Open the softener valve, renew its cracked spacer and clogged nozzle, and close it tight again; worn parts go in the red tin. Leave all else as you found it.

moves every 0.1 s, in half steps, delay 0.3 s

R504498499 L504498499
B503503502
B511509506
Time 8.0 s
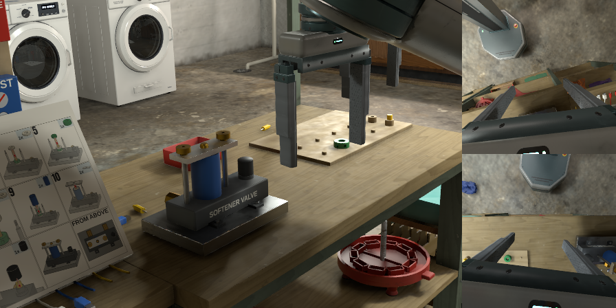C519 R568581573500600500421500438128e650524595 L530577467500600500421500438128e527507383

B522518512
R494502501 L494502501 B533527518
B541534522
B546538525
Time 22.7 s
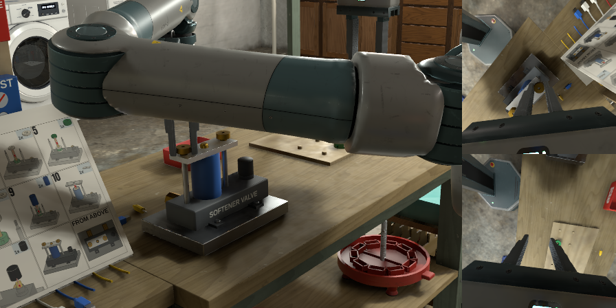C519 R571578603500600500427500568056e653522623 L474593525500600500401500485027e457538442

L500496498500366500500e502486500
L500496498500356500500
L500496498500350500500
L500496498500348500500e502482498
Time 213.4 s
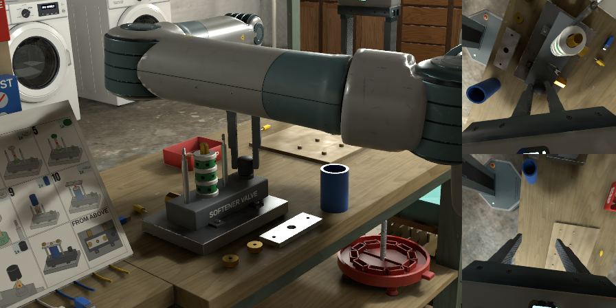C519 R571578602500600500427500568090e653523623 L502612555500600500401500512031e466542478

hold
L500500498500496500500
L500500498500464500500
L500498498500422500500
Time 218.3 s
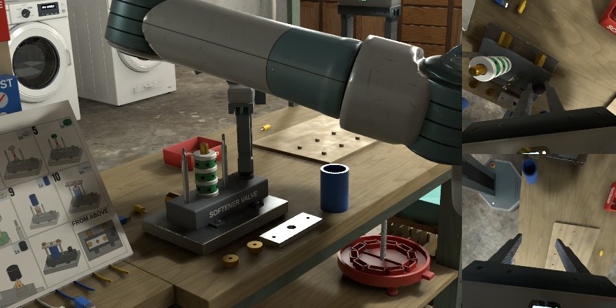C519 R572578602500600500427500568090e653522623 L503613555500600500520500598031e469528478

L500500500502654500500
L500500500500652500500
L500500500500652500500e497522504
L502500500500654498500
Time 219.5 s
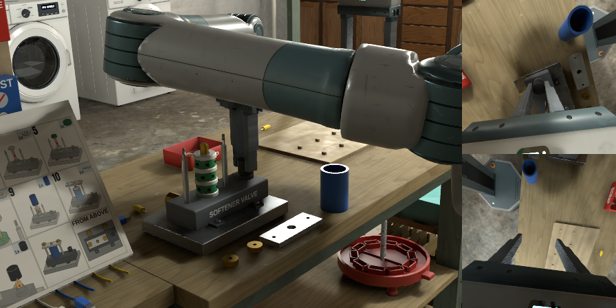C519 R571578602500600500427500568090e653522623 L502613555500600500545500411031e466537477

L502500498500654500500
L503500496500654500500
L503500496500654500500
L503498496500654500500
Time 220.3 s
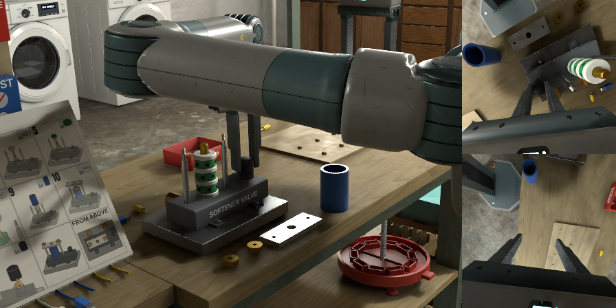C519 R572578602500600500427500568090e653523623 L502613555500600500408500462031e466542477

hold
hold
hold
L501498496500500500513
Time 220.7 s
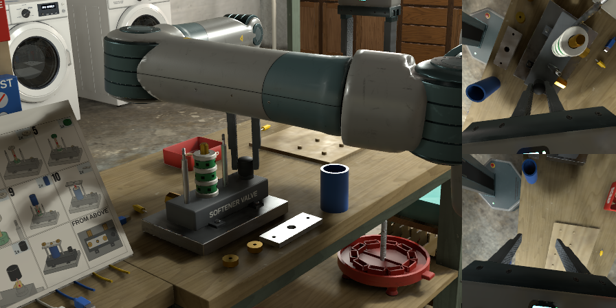C519 R572578602500600500427500568090e653523623 L502613555500600500401500511031e466543477

hold
hold
hold
L500498498500496500500
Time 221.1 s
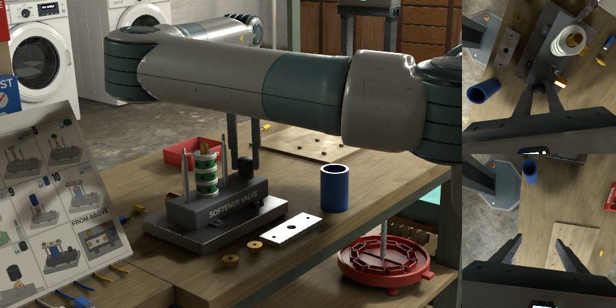C519 R571578602500600500427500568090e653523623 L502613555500600500401500513036e466543477

L500498498500462500500
L500498498500418500500e503488505
L500498498500380500500
L501498496500358500500
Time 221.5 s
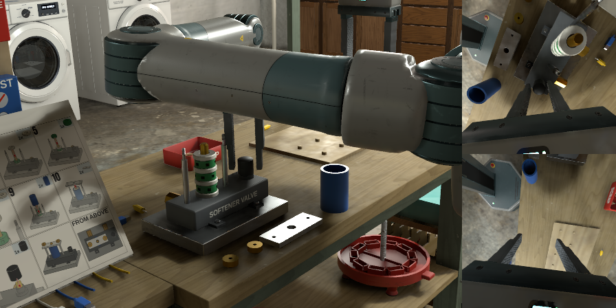C519 R572578602500600500427500568090e653523623 L502613555500600500401500512044e466543477

L501500496500350500500
L501498496500348500500
L500498498500346500500e502486500
L500498498500346500500
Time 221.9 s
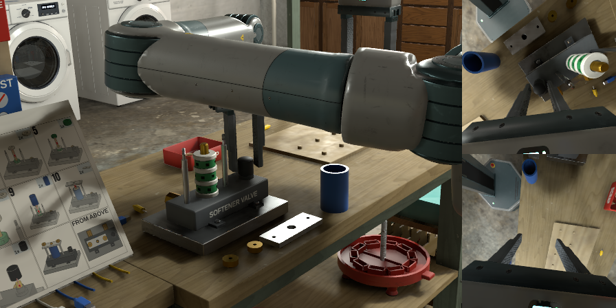C519 R572578602500600500427500568090e653522623 L503613555500600500412500453044e466541477

L500498498500346500500
L500498498500348500500
L500498498500348500500
L499498496502346500500
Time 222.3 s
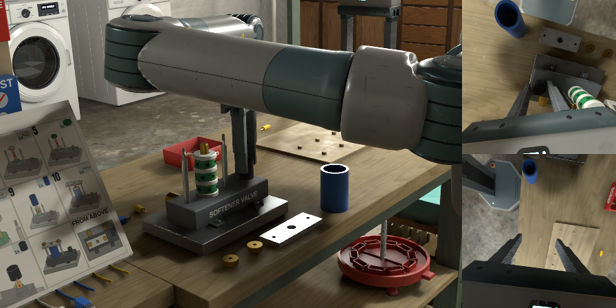C519 R572578602500600500427500568090e653523623 L502613555500600500475500403044e466539478

L499498496502346500500e502488500
L499498496502350500500
L500498498500384498500
L502498498500428498500
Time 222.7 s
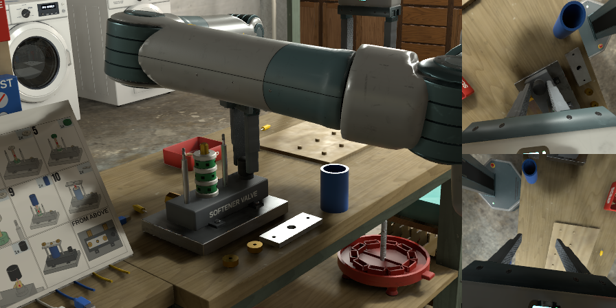C519 R572578602500600500427500568090e653523623 L502613555500600500553500415044e467538478

hold
L501498496500488500460
L501498496500496500460
L501498496500500500460
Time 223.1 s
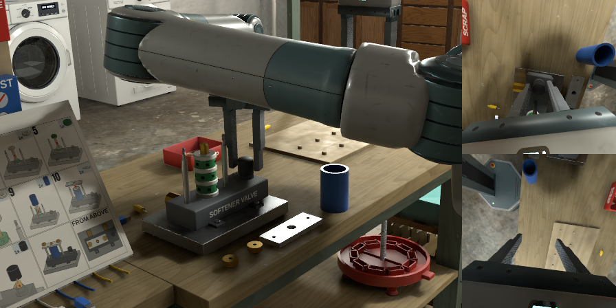C519 R572578602500600500427500568090e653522623 L503613555500600500592500460044e467536478

L501498496
hold
L501498496500514500500
L501500496500530500500
L501500496500562500500e501504504
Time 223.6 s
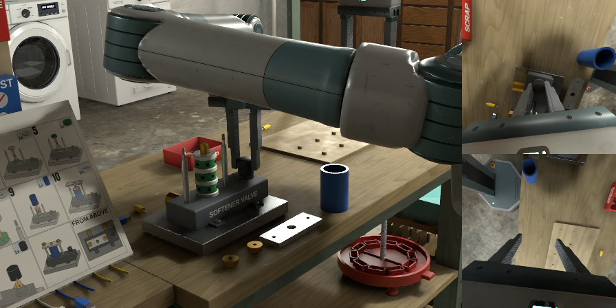C519 R572578602500600500427500568090e653522623 L502613555500600500593500462031e467536477

L501500496500590500500
L501500496500612500500
L501500496502622500500
L501500496502626500500
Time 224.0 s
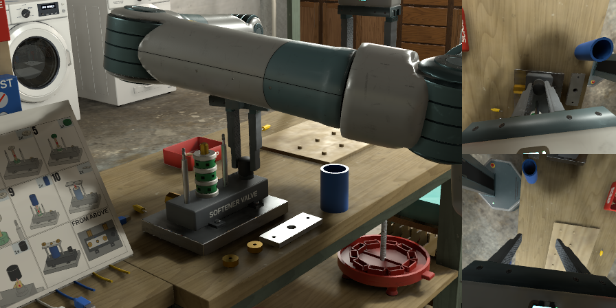C519 R572578602500600500427500568090e653522623 L502613555500600500584500445031e467536477

L501500496502626500500
L500500498502628500500
L500500498502628500500e500510502
L500500498502628500500
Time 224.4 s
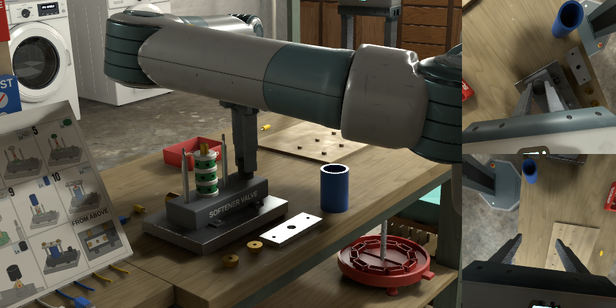C519 R572578602500600500427500568090e653522623 L503613555500600500534500406031e466538477

L500500498502626500500
L500500498502616500500
L500498498502602500500
L500498498502590500500
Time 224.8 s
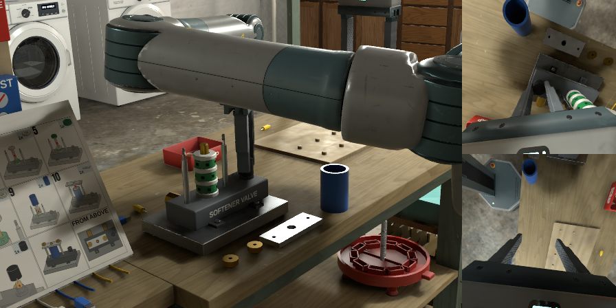C519 R572578602500600500427500568090e653522623 L503613555500600500467500406031e466539478

L500498500500582500500
L500498500500580498500
L500498500502578498500
L500498500502560498500
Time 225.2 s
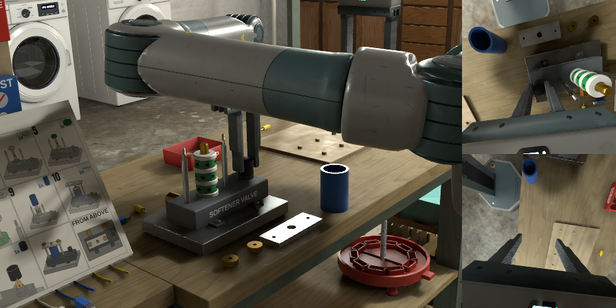C519 R572578602500600500427500568090e653522623 L502613554500600499423500437031e466541478

hold
L502498498500518500500
hold
hold
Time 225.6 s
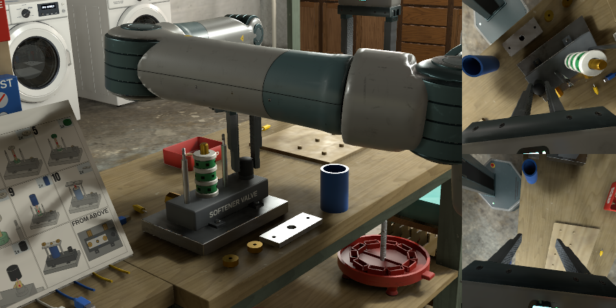C519 R571578602500600500427500568090e653522623 L502613555500600500405500469031e466542477

hold
L503498496500504500515
hold
L500498498
hold
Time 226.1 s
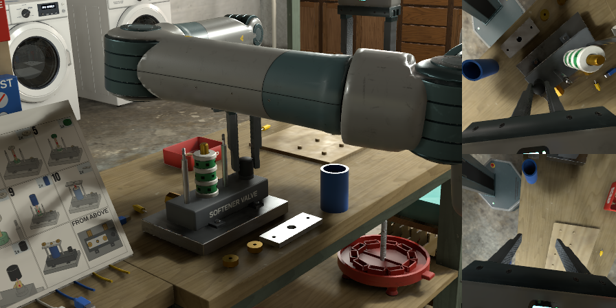C519 R571578602500600500427500568090e653522623 L502613555500600500404500473031e466543478

L498498498
L499482496
L501458496e502474498
L500420498e506452499
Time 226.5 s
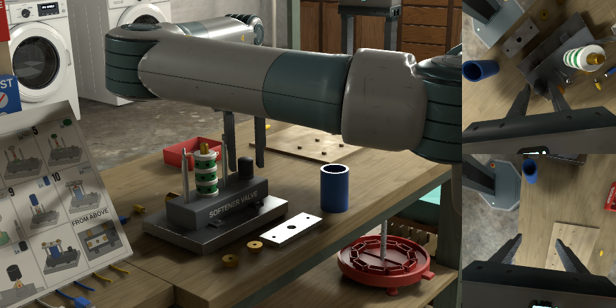C519 R572578602500600500427500568090e653522623 L503613555500600500403500474046e466543478

L500388498e510434500
L502364498500496500500e514426501
L507356497500490500500e518420501
L529390495500462500500e519432506
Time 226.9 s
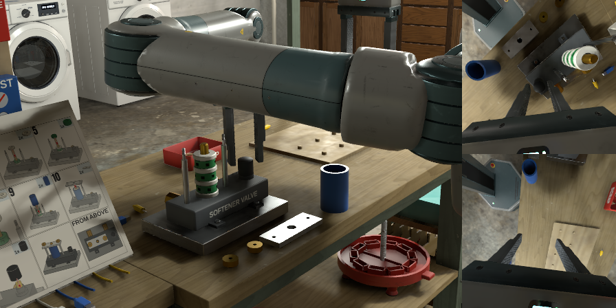C519 R571578602500600500427500568090e653522623 L502608555500600500403500474046e466539477

L552438492500428500528e520448512
L575488490500398500500e521464520
L585518490500382500500
L589532490500376498500
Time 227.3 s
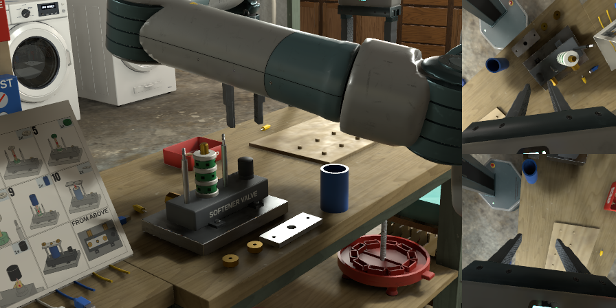C519 R572578602500600500427500568090e653522623 L503588555500600500405500469046e468527477

L590536488500372498500
L592538489500372498500e526482535
L592538489500372498500e531476539
L592538489500372498500
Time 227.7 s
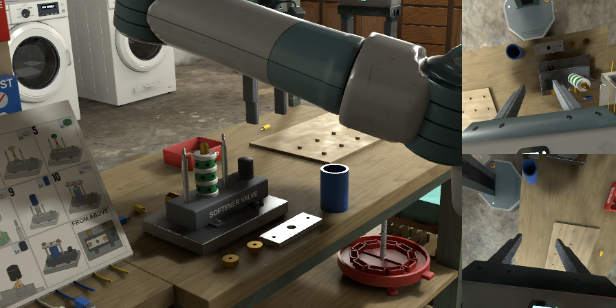C519 R572578602500600500427500568090e653523623 L515588554499600500437500422074e472522480

L592540489500372498500
L590542488500374498500
L588546488500376498500e544480549
L571550491500400498500
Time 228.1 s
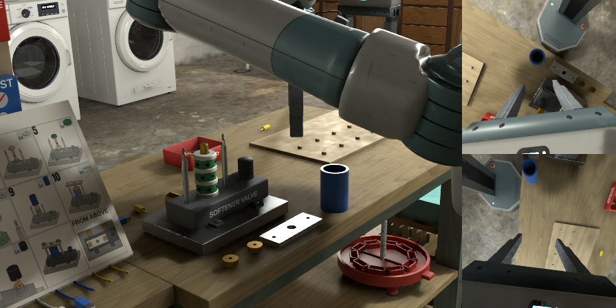C519 R572578602500600500427500568090e653523623 L529594552500600500500500400074e476518486

L546554492500432500500
L523544494500464500500
hold
hold
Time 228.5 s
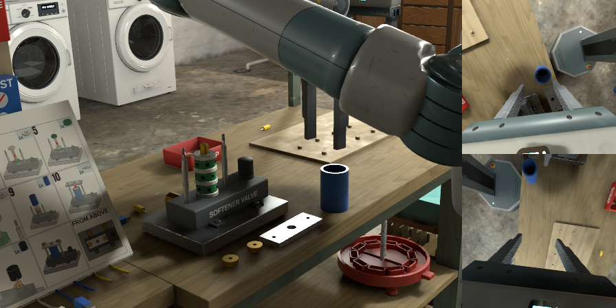C519 R572578602500600500427500568090e653522623 L543601551500600500561500421074e483515493

L503502496
hold
hold
hold
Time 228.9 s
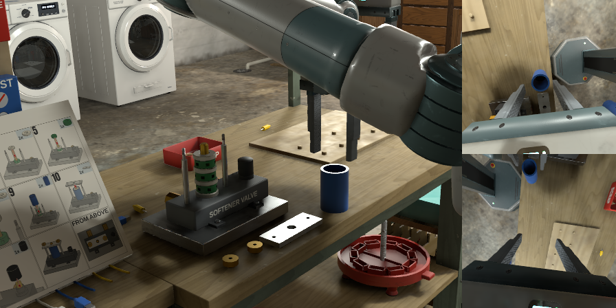C519 R571578602500600500427500568090e653522623 L546607551500600500573500431074e485516496

hold
L501516494
L504538491500500498500
L504560491
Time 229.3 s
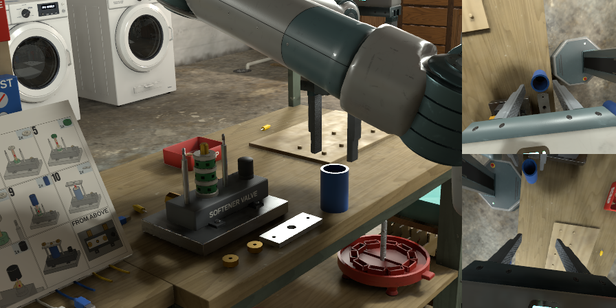C519 R572578602500600500427500568090e653522623 L546607551500600500573500431074e485516496

L503570493
L501564496
L501550496
L501528496
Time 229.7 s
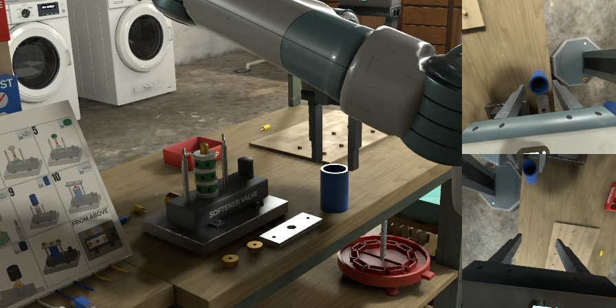C519 R572578602500600500427500568090e653522623 L546613550500600500573500431074e484519497

L501514496
hold
L500500498502500500460
L500498498502500500460
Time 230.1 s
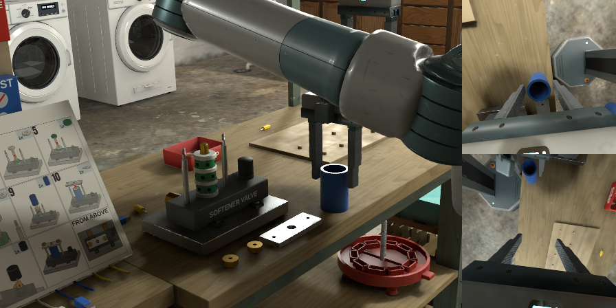C519 R572578602500600500427500568090e653522623 L546621550501600500573499431074e484525499

L500498498500500500460
L500498498500500500490
L500498498500500500490
L500498498500500500490
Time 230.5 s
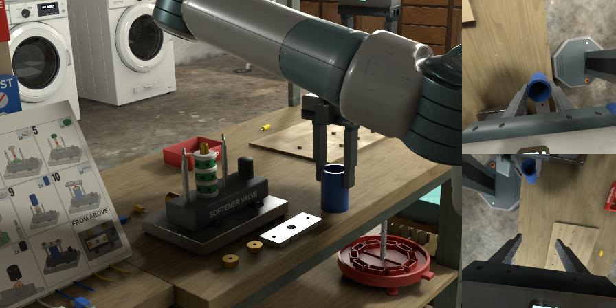C519 R572578602500600500427500568090e653522623 L546621550500600500573500431055e484525499

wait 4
L500478498
L497454495e500470488
L479422492e492454468
L458400486e480442445
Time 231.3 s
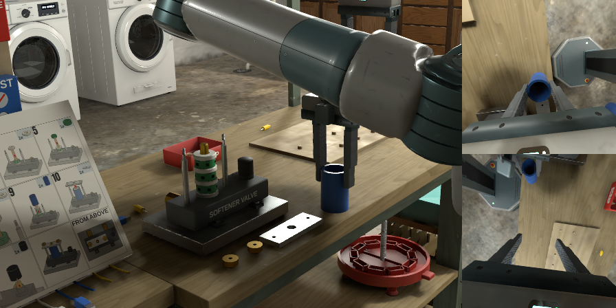C519 R572578602500600500427500568090e653522623 L546621550501600500573499431055e484525499

L435386480
L421382477
L411384473500500500500
L409384473
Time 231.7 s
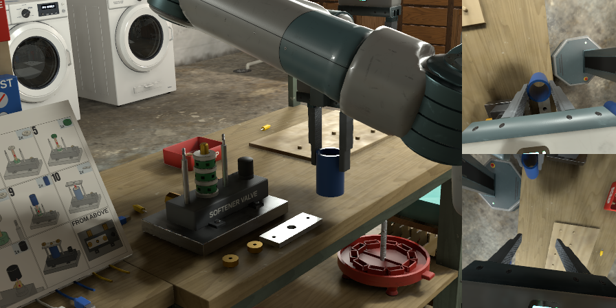C519 R572578602500600500427500568090e653522623 L543610549500600500573500431055e483519495

L408386472
L408386472
L402392471e481466419
L396400468
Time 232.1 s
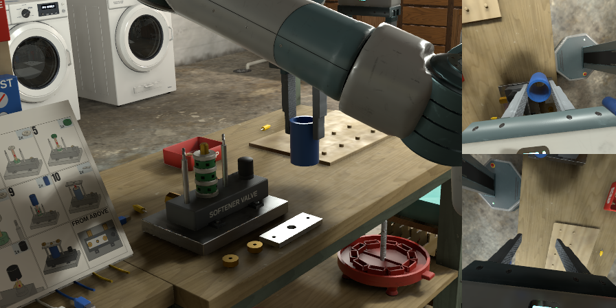C519 R571578602500600500427500568090e653522623 L529592546501600500573500431055e477511482

L384418466
L374438464
L365460462
L363480460e472520432
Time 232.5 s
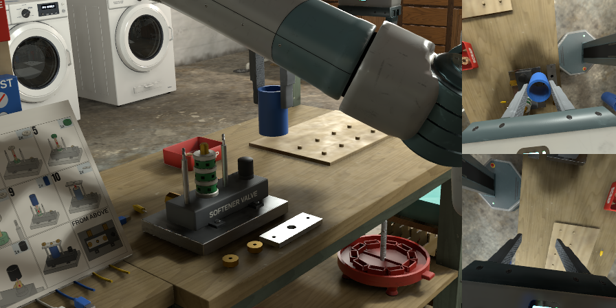C519 R572578602500600500427500568090e653522623 L514576542501600500573499431055e473506468

L378512465
L402542469
L439560480
L466562487
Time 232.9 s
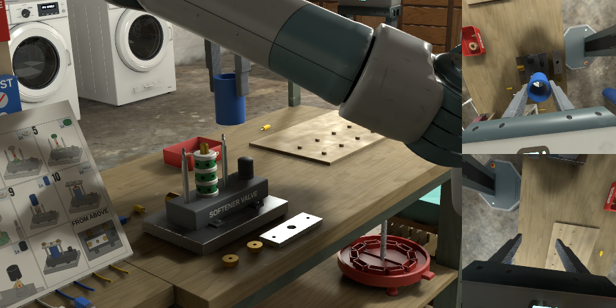C519 R571578602500600500427500568090e653523623 L493570537501600500573499431055e468507456

L489544494
hold
hold
hold
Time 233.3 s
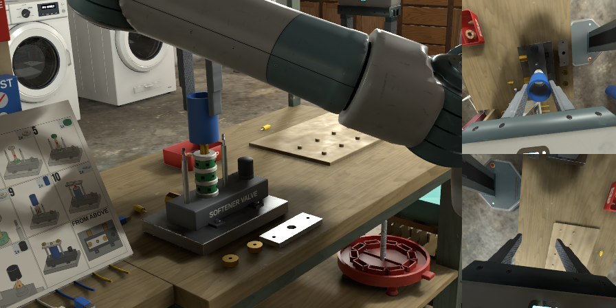C519 R571578602500600500427500568090e653523623 L483578534501600500573499431055e465513451

L500500498
hold
hold
hold
hold
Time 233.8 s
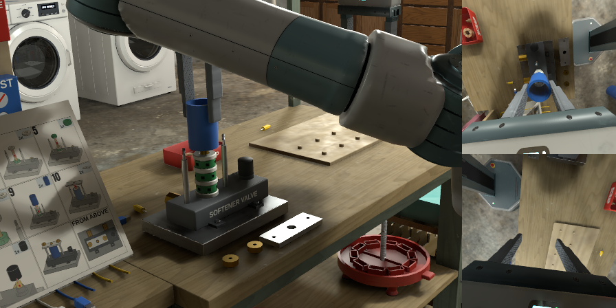C519 R572578602500600500427500568090e653523623 L483580534501600500573500431055e464514450

hold
hold
L502498498
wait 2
L502504498
L502510498500500502500
L502516498
L502516498
L502514498
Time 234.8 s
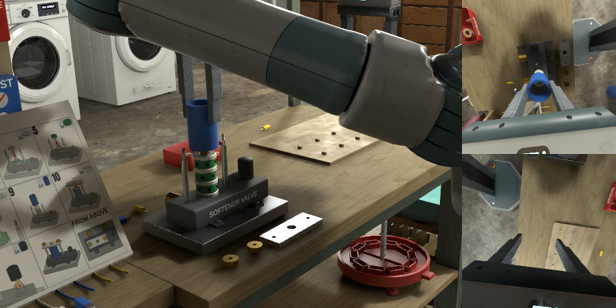C519 R571578602500600500427500568090e653523623 L483581534501600500573500431055e464514450

L501510496
L501506496
hold
hold
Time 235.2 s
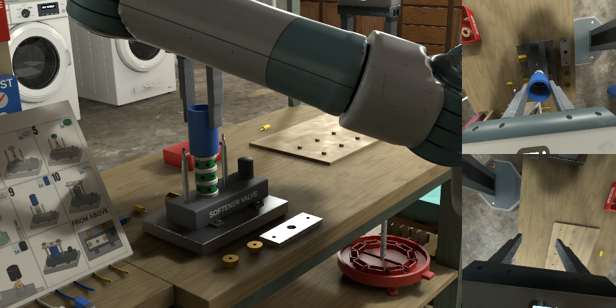C519 R571578602500600500427500568090e653523623 L483583534500600500573500431055e464516451

hold
L502514498
L500530498
L500546498
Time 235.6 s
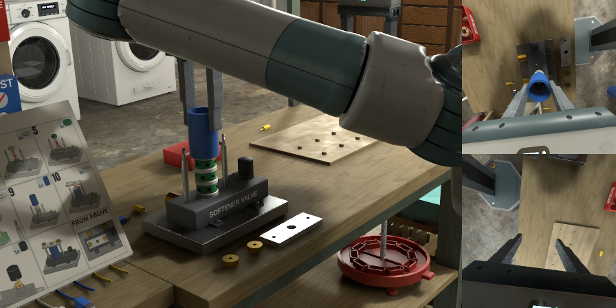C519 R571578602500600500427500568090e653523623 L483584534500600500573500431055e463516451

L500552498
L503556496e493524505
L503558496
L501558496502500500500
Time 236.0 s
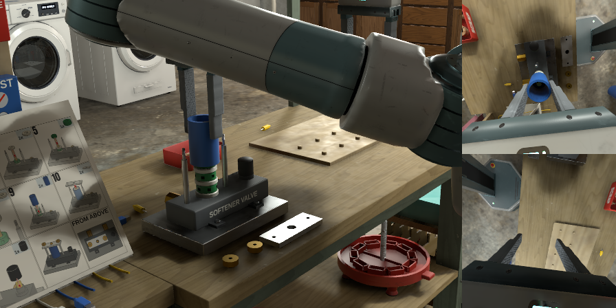C519 R571578602500600500427500568090e653523623 L483589534500600500573500431055e463518451

L500556498
L500548498
L500538498
L502522498
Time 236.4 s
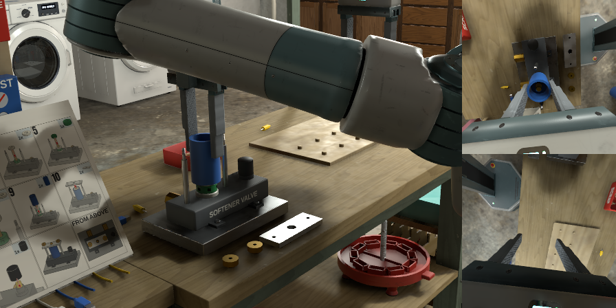C519 R571578602500600500427500568090e653523623 L483598534500600500573500431055e462522452

L502512498500500500517
hold
hold
hold
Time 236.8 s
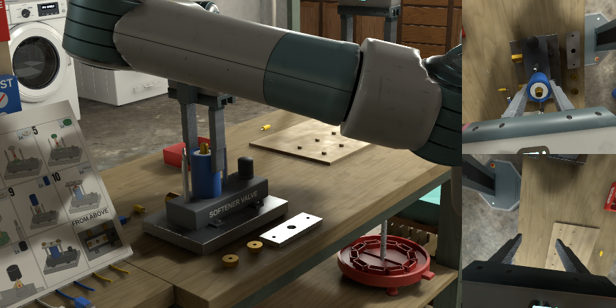C519 R571578602500600500427500568090e653523623 L483604534500600500573500431055e461526452

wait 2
L501476496
L501450496
L500410498
L507384497e517442495
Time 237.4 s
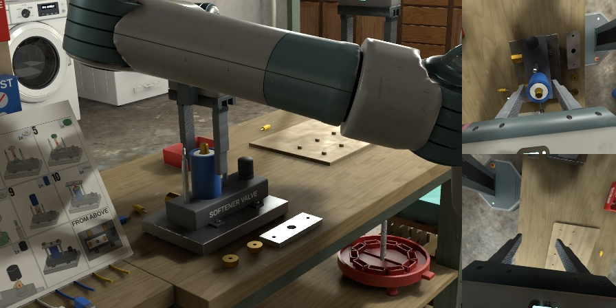C519 R571578602500600500427500568090e653523623 L483605534500600500573500431072e460526452

L536386491
L573410481500500500494
L609454472
L628494467
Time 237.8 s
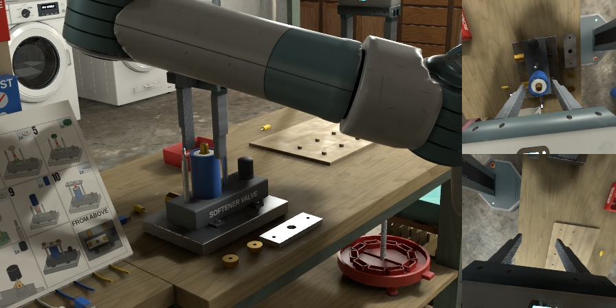C519 R571578602500600500427500568090e653523623 L483594534500600500573500432072e462521451

L629538465e509492530
L620574468e505510540
L603604473e499530549
L588622476e496548554
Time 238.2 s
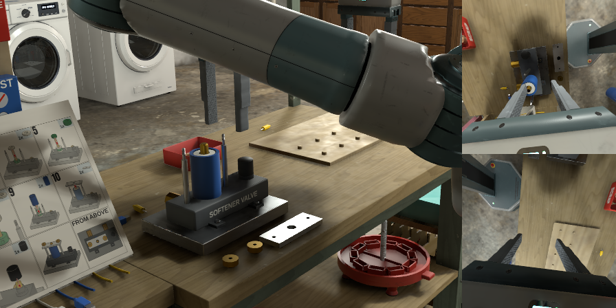C519 R572578602500600500427500568090e653523623 L497584531499600501573501432066e465513452

L575630478e495562558
L567632480e495568558
L548614485
L529590489
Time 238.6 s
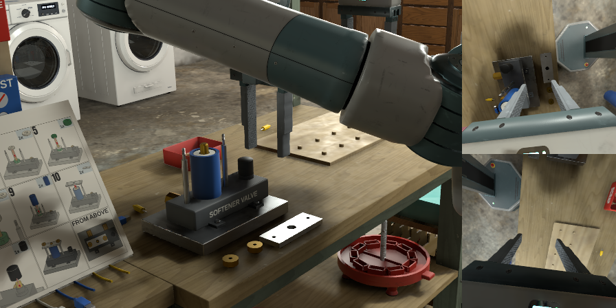C519 R572578602500600500427500568090e653522623 L513598527499600500573501432066e465516458

L513556494
L505528495
hold
hold
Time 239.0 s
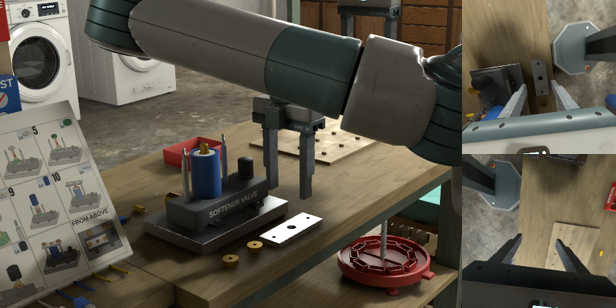C519 R572578602500600500427500568090e653523623 L522616525499600500573500432066e465525466

hold
hold
hold
hold
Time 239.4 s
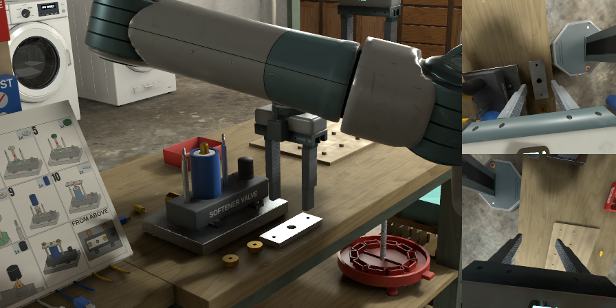C519 R572578602500600500427500568090e653523623 L522620524500600500573500432066e464528467

L498498498
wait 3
L500518498
L500536498
L503560496
L500570498
L501564496
